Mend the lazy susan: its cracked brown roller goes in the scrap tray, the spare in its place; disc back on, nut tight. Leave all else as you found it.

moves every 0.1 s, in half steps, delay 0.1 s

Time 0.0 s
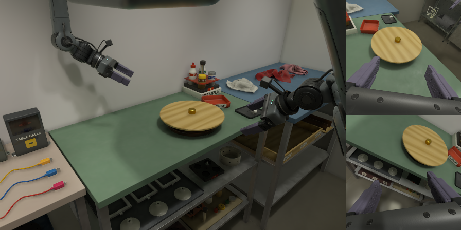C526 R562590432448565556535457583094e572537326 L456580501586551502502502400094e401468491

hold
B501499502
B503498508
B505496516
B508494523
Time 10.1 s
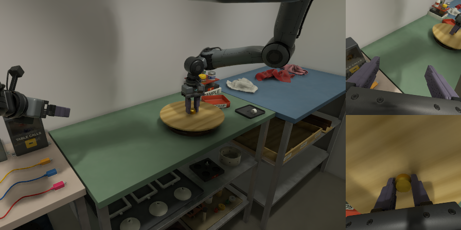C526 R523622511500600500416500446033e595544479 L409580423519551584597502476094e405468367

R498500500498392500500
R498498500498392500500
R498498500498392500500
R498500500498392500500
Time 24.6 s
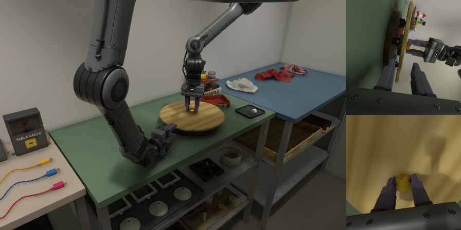C526 R523622510500600500404500528033e577503527 L502624472547504588502400504034e463542381

hold
hold
R500500498500526500500 L505502509
R500500498500568500500 L513504522
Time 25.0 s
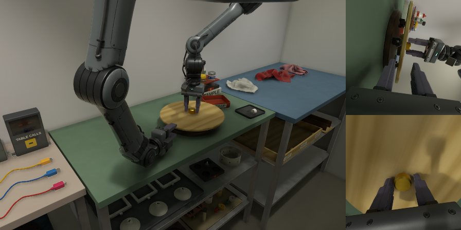C526 R523621511500600500405500531043e577503527 L502624472547504588502400504034e463542381

R502502500500596500500 L519506535502498500500
R502502500500606500500 L521506537
R502500500500606500500 L521504537500500500500
R498500500500606500500 L517502533
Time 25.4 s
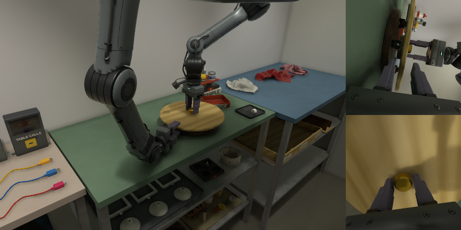C526 R523622511500600500450500587042e582509525 L506625480547503588502400503034e466544387

R500500500500606500500 L514502528
R500500500500606500500 L515502524
R500500500500606498500 L511500518
R500500500500606500500 L503500509
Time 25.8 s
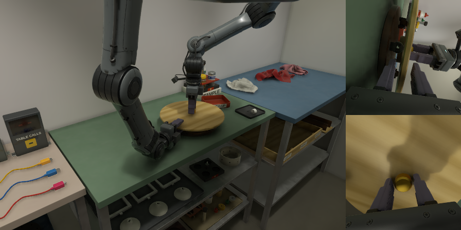C526 R523622511500600500529500596042e587516520 L510625486547503588502400503034e469546392

R498500498500606500500
R500502498500606500500 L500500500
R498500500500606500500
R500500500500606498500
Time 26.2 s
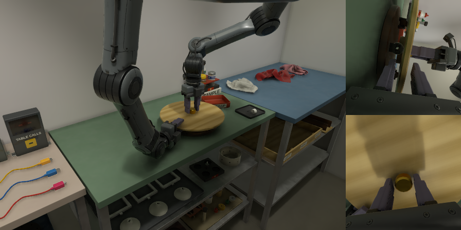C526 R523622510500600500590500544042e591522515 L510625486547503588502400503034e469546393

R500500500500608498500
R500500500500608500500
R500500500500606500500
R500500500500606500500
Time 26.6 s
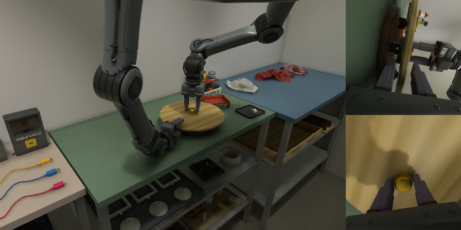C526 R523621511500600499593500463042e594528508 L510625486547503588502400503034e469546393

R498500500500606500500
R500500500500606498500
R500500500500606498500
R498500500500606500500
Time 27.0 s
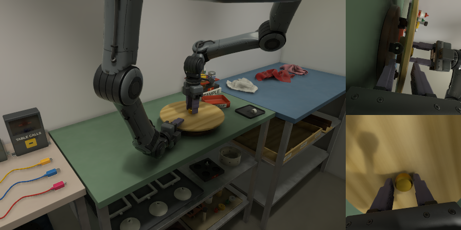C526 R523621511500600499536499407042e595534500 L510625486547503588502400503034e469546393

R500502500500606500500e500530445
R500500500500606498500
R500500498500606498500
R498500500502606500500
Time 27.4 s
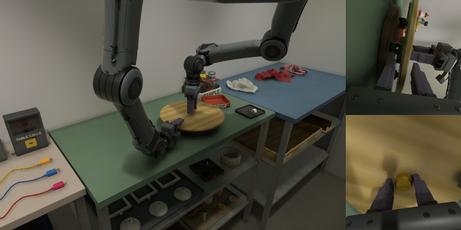C526 R523621511500600499456499410042e595541488 L510625486547503588502400503034e469546393

R500500500502606500500
R500500500500604500500
R500500500500604498500
R500500500500606498500
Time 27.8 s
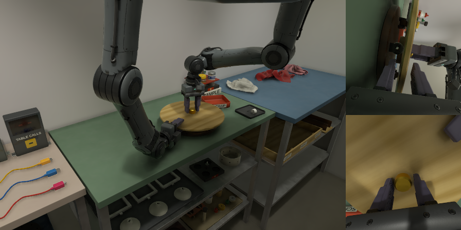C526 R523622511500600499404500471042e594545474 L510625486547503588502400503034e469546393

R500500500502606500500
R500500500502604500500
R500500502502604500500
R498500502502604500500
